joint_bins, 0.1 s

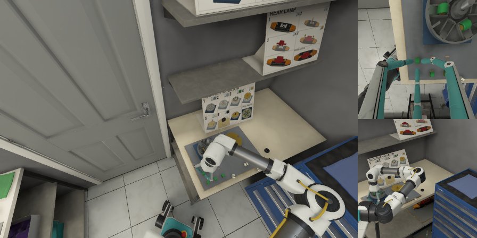R joints 116 33 -101 113 -78 83 -25, 440 -33 56, 0 0 -100, 22 -98 0, 26, tips 0 -19 199, 17 9 200, -16 10 199. Torso joints 228. Base. Camera 184 22 919, 53 23 -82, 39 -92 0

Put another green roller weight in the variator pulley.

126 128 127 128 126 127 128 37 128 128 128 128 128 128 128 128 128 128 128 128 128
